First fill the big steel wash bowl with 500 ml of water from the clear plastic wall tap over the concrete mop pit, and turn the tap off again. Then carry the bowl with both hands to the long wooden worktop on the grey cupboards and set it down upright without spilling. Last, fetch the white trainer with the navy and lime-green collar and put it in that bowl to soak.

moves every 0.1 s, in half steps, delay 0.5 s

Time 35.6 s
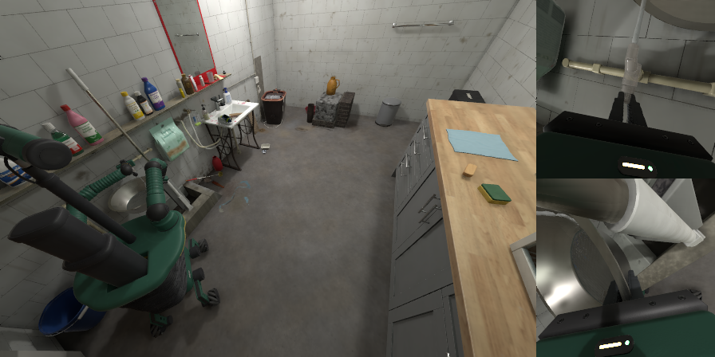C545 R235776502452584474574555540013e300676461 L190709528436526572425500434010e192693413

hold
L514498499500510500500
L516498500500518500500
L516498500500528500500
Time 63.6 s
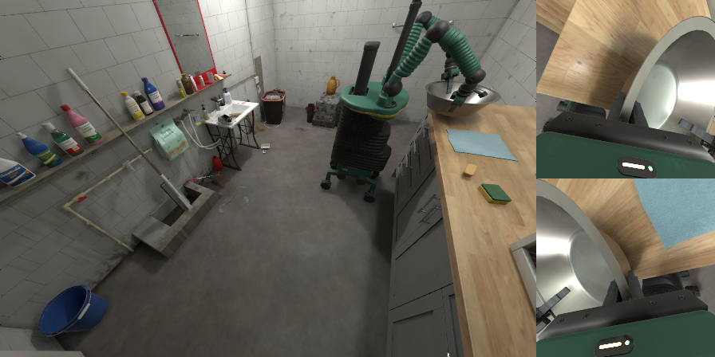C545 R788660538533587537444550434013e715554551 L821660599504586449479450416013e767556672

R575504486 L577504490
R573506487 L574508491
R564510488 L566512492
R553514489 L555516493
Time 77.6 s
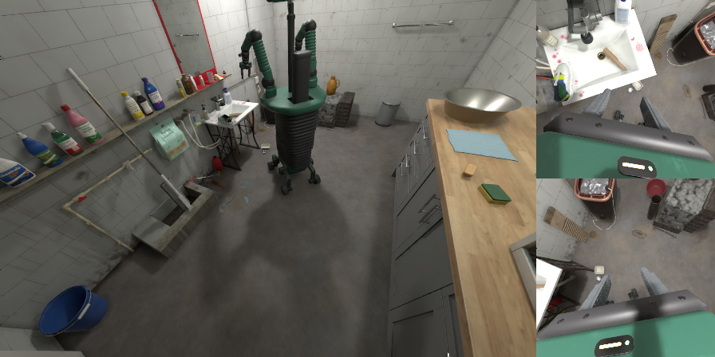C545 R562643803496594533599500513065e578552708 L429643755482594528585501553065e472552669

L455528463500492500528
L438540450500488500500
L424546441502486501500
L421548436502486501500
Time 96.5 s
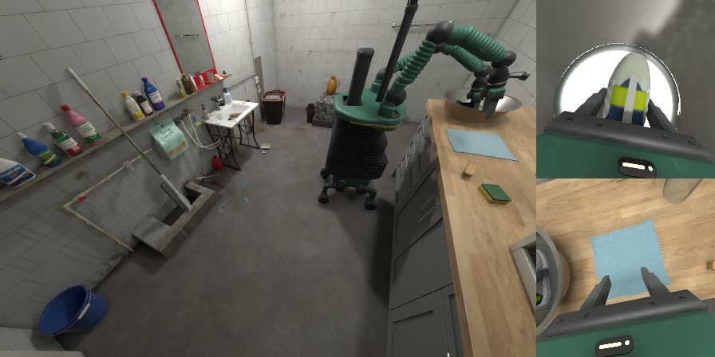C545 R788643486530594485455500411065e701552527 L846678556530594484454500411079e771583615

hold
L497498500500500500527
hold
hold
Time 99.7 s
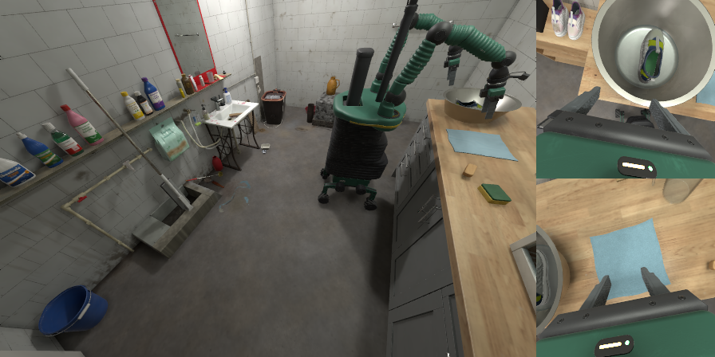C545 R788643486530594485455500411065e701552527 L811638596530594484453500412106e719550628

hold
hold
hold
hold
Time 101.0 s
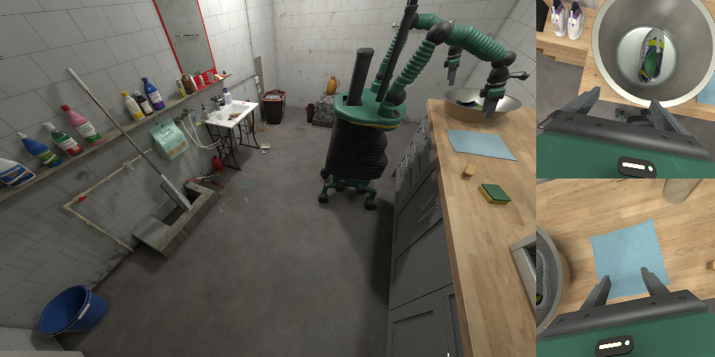C545 R788643486530594485455500411065e701552527 L811638596530594484453500412106e719550628

done
